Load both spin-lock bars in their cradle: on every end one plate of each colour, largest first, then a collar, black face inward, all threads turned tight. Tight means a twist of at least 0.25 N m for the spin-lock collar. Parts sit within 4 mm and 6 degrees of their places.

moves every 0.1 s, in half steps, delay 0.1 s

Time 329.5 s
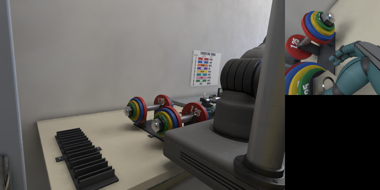C510 R569549433420500441447544572065t510496604i520574605m505574606e619474401

R469516537t506506501e500526520
R475530531t501508501e505536521
R486542517t498509500e506540519
R495546504t496509500
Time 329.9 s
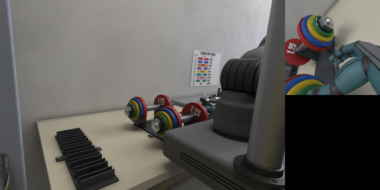C510 R564552439420500440446544572063t521499604i520574605m505574606e619477404

R505542486t494506500
R515534472t492502500
R522518462t490499500
R526500457t489495500
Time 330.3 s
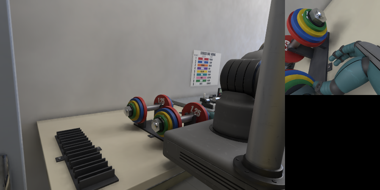C510 R566559437420500441447544572048t516514604i520574605m505574606e620482406

R524480460t492490500
R518466468t497487500
R507456483t502486500
R496454499t506489500
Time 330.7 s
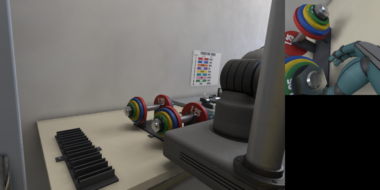C510 R569556431420500441447544573055t504507604i520574605m505574606e621479402

R486460517t509494501
R476472530t510498501
R470488538t509502501
R468506538t507505501
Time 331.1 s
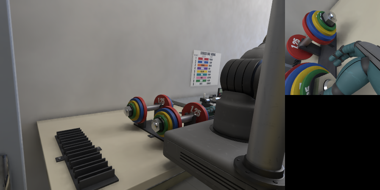C510 R567549433420500440447544572066t511495604i520574605m505574606e619473401

R471524533t504508501
R480538525t500509501
R490544510t496510501
R501546496t494508500
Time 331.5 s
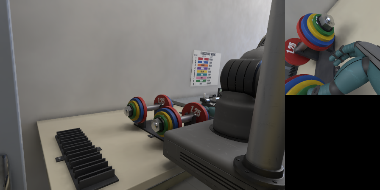C510 R562554439420500440446544572058t522503605i520574605m505574606e618478406

R512540479
R521528468t491500499
R525508461t490496500
R525490459t491492500
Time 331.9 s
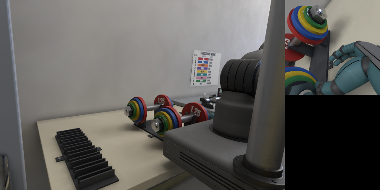C510 R564559436420500441447544572048t515514604i520574605m505574606e620482406

R520472465t495489500
R514460473t501487500
R511456478t505488500
R508458479t509491500
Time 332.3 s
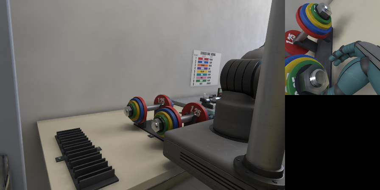C510 R568554430420501441447544573057t502505603i520574605m505574606e621477402

R506474485t509496501
R503488492t504502501
Rt502505501
hold
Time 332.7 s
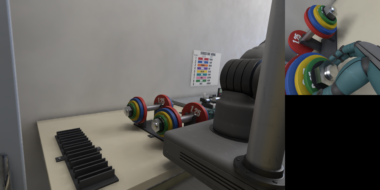C510 R569550427420500441447544572062t512500604i520574605m505574606e620472399

hold
R500498503524500518500i500498500m500497500
R500494503543500533500t500504500i500495500m500495500
R502496504539502531500
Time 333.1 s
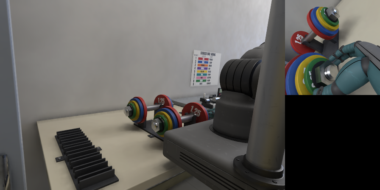C510 R569550427420500440444535575057t513504605i520573605m505573606e621473398

R502498501521502515500t500504500i500495500m500495500e523528489
R499500502506500505500t500504500i500495500m500495500
Rt500504500i500495500m500495500
Rt500504500i500495500m500494500
